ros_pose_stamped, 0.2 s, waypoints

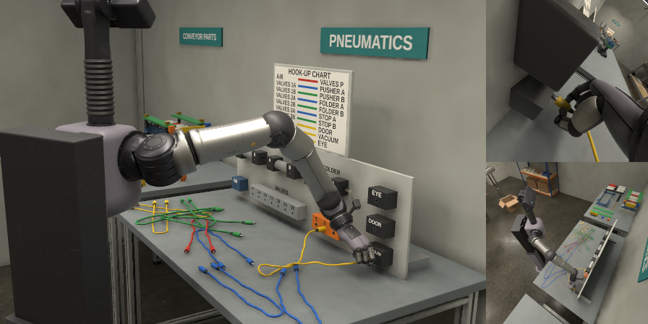R 447 -542 883, 23 -17 -96, -57 -82 1, 3, tips 15 28 90, 16 48 92, 6 38 52, -8 36 47. Base. Camera -932 -947 1488, 85 48 -23, 50 -87 1
pose: {position: {x: 0.4465, y: -0.5416, z: 0.8829}, orientation: {x: 0.944, y: -0.297, z: 0.134, w: 0.047}}
gripper: {position: 0.0029}
thumb: {thumb_x: 0.0153, thumb_y: 0.0278, thumb_z: 0.0895}
index: {index_x: 0.0156, index_y: 0.0480, index_z: 0.0918}
middle: {middle_x: 0.0056, middle_y: 0.0384, middle_z: 0.0521}
ring: {ring_x: -0.0083, ring_y: 0.0360, ring_z: 0.0468}
base: {forward: 0.0000, left: 0.0000, turn_left: 0.000}

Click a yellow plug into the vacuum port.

pose: {position: {x: 0.4482, y: -0.5422, z: 0.8831}, orientation: {x: 0.944, y: -0.297, z: 0.135, w: 0.047}}
gripper: {position: 0.0000}
thumb: {thumb_x: 0.0184, thumb_y: 0.0504, thumb_z: 0.0755}
index: {index_x: 0.0203, index_y: 0.0259, index_z: 0.0738}
middle: {middle_x: 0.0056, middle_y: 0.0384, middle_z: 0.0514}
ring: {ring_x: -0.0084, ring_y: 0.0367, ring_z: 0.0462}
base: {forward: -0.0001, left: -0.0001, turn_left: 0.000}
